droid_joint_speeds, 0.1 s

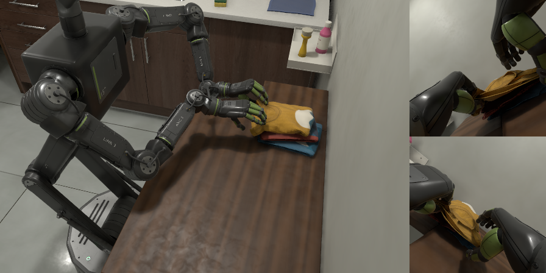R joints 42 -5 -70 85 -31 -70 70, 540 155 67, 61 10 -79, 77 13 62, 70, tips 15 4 124, 21 89 125, 4 89 126, -13 90 121, -27 89 109. L joints 70 57 -119 103 -57 -71 138, 561 275 66, 88 -4 -47, -47 3 -88, 2, tips 15 -36 125, 20 -54 126, 4 -51 127, -12 -47 122, -28 -49 110. Torso joints 437. Base. Camera 627 -826 933, -19 69 -70, 96 26 1

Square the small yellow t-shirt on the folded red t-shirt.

[0.20, 0.00, -0.13, -0.15, 0.14, 0.01, 0.16, 0.28, 0.000, 0.000, 0.000, 0.000, 0.000, 0.000, 0.000, 0.000, 0.000, 0.000, 0.000, 0.000, 0.000, 0.000, 0.000, 0.02, 0.02, 0.00, 0.03, 0.01, 0.01, -0.02, 1.00, 0.000, 0.000, 0.000, 0.000, 0.000, 0.000, 0.000, 0.000, 0.000, 0.000, 0.000, 0.000, 0.000, 0.000, 0.000, -0.010, 0.000, 0.000, 0.00]
